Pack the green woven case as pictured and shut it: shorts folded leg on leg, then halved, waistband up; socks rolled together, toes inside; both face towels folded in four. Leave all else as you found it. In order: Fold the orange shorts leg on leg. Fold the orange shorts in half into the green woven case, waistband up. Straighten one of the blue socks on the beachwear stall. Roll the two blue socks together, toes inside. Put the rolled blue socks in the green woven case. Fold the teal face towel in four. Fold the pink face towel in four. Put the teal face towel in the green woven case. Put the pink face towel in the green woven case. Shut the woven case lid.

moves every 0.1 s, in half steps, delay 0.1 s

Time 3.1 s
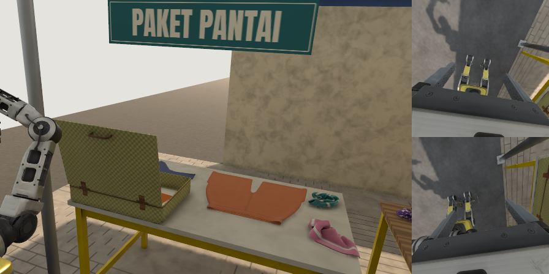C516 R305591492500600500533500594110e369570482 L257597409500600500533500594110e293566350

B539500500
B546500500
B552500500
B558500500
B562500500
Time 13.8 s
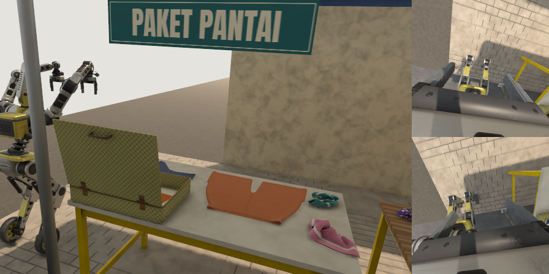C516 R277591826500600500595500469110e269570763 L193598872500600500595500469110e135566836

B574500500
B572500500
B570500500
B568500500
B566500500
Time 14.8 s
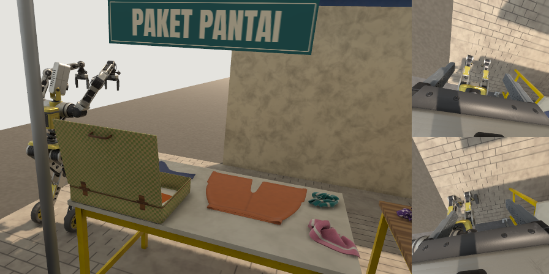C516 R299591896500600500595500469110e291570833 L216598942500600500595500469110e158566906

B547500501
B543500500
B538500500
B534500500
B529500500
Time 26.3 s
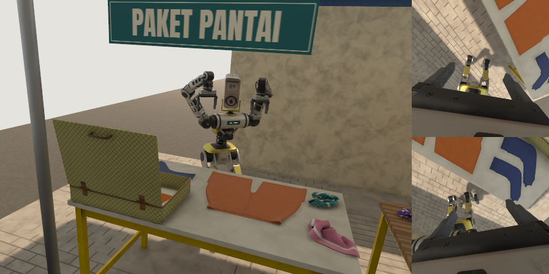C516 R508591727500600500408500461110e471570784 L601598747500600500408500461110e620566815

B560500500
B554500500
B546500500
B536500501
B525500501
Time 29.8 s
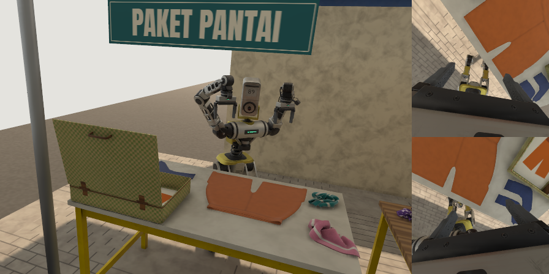C516 R533591667500600500408500462110e498570721 L626598686500600500408500462110e647566752

B511500500
B511500500
B510500500
B510500500
B510500500
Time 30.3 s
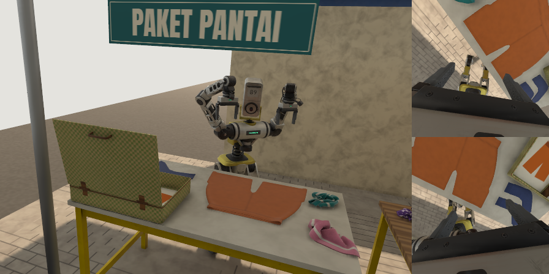C516 R535591661500600500408500462110e500570715 L628598681500600500408500462110e649566747

B510500500
B510500500
B509500499
B509500499
B508500500
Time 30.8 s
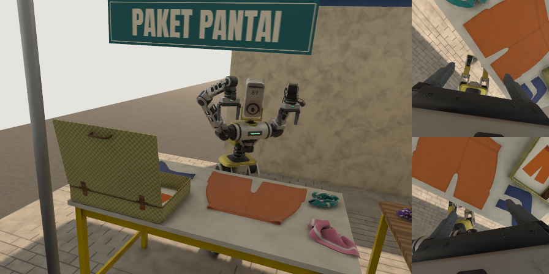C516 R537591657500600500408500462110e502570710 L630598676500600500408500462110e651566742

B507500500
B506500500
B506500500
B505500500
B504500500
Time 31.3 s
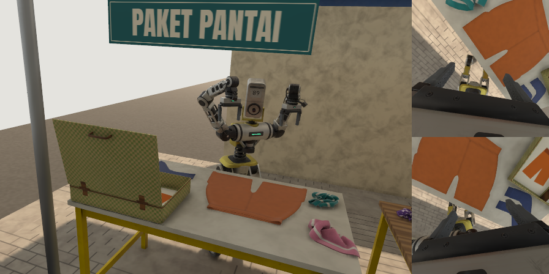C516 R538591653500600500408500462110e503570707 L632598673500600500408500462110e652566738

B503500500
hold
B501500500
hold
hold
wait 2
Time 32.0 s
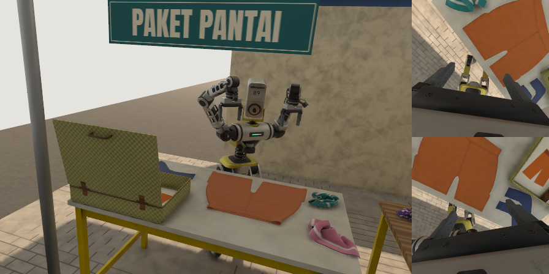C516 R539591652500600500408500462110e504570706 L632598672500600500408500462110e653566737

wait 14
L498500500
L494504496500500504500
L484508491498498510500
L477512487497496516500
L465514482497494524500
L457514478497492530500e514506493
L447514476496488536500e514506495
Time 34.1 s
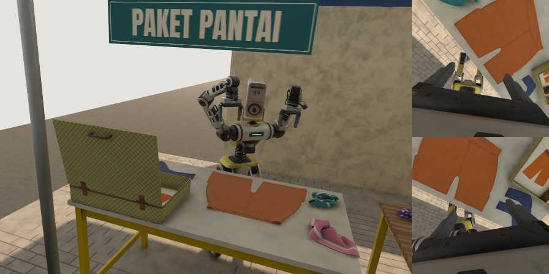C516 R539591652500600500408500462110e504570706 L627600669488599498409489459110e655567735

L439512475498484542500
L431504473500482548500
L427496471502476554500
L423488468507472558500e527516489
L426476465513466565500e525518487
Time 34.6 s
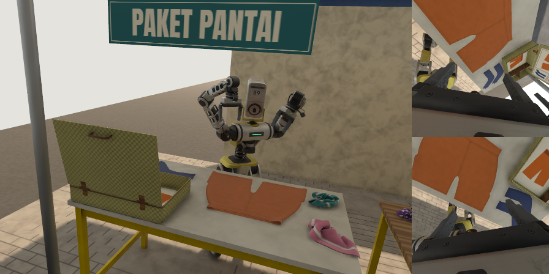C516 R539591652500600500408500462110e504570706 L610602662451587492429455446110e661570732

L432464459519462569500e531522485
L444454455527456573500e537526486
L458446450535452578500e539528486
L475444441542450580500e541530486
L497448432550448580500e541532486
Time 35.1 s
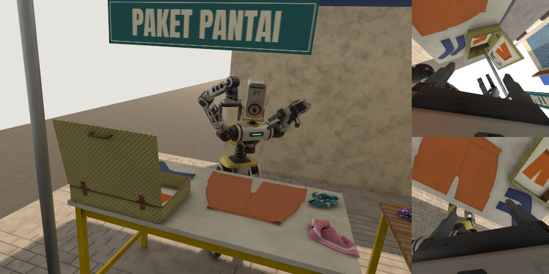C516 R539591652500600500408500462110e504570706 L593592651413544479490443419110e669576728

L519456425560446583500e541536488
L542474420568446583500e541538488
L560496417576446582500
L574524419582446580500
L583556428587448578500
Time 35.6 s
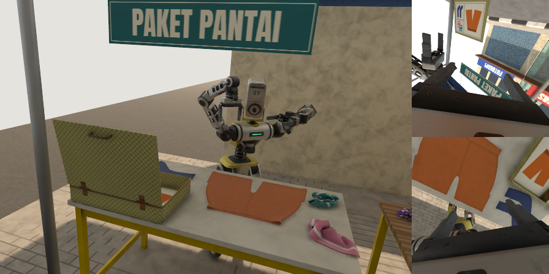C516 R539591652500600500408500462110e504570706 L600583630417499445555515418110e679585725

L587586438589448574500
L590608450587448564500
L604624459580446546500e526534499
L622634463569446521500e522534499
L631644478564450503500e520534497
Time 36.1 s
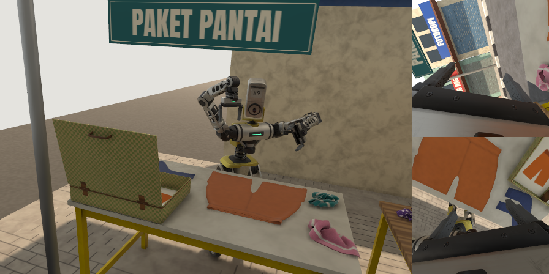C516 R539591652500600500408500462110e504570706 L624607615452515414544589492110e688597723

L626646500564458497500e518532497
L611644525566466495500e516532499
L592638548566474497500
L573626565566480499500
L559612577564486503500
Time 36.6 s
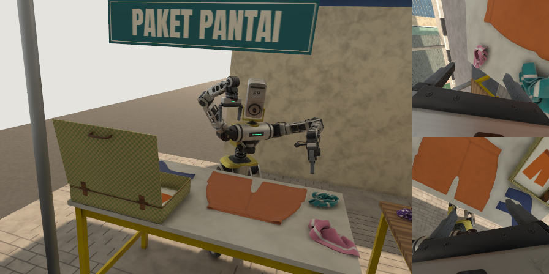C516 R539591652500600500408500462110e504570706 L655645617483566427535573558110e694606723

L540598584562494505500
L528582585558498507500
L520566585552502510500
L512552581547504512500
L507538574542504512500e506516500
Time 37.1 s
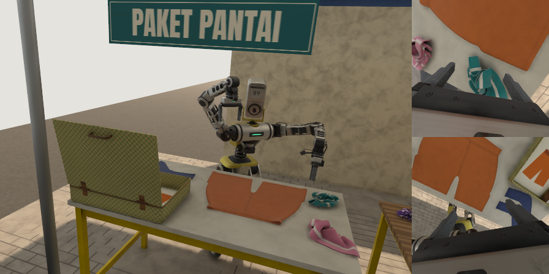C516 R539591652500600500408500462110e504570706 L666670639482594471528533590110e697614724

L503526566536506512500e504508500
L501518558532506511500
L500514548526506509500
L498510536520506507500
L499504528514504507500
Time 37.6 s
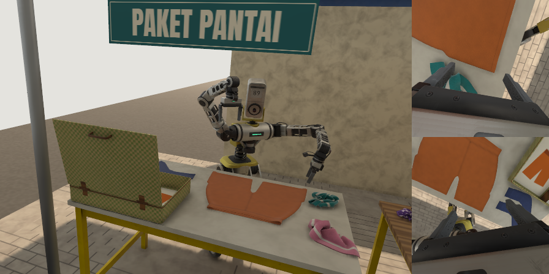C516 R539591652500600500408500462110e504570706 L667677656471596503531506595110e699617724

L499502518510502504500
hold
hold
hold
hold
